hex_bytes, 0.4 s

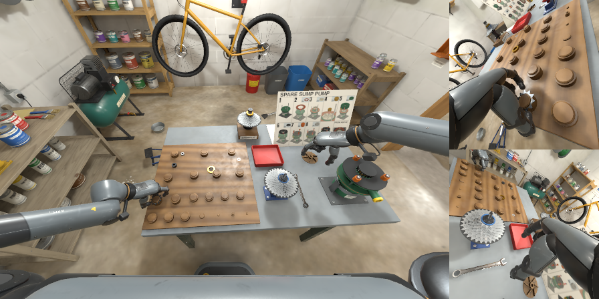R 357 499 377, 1 100 0, -80 1 61, 50, tips 16 1 124, 28 91 125, 6 44 75, -13 40 66. L -298 680 280, -1 100 0, -73 -1 -69, 34, tips 17 -12 111, 27 -80 112, 6 -44 75, -13 -40 67. Base. Head 0 50. Camera 707, 0 77 64, 100 0 0

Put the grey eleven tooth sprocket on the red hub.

8008008008008008007B6800800800800800800800800800800800800800800800800800800B618087DE7E580486A7D8800800800800800800800800800800800
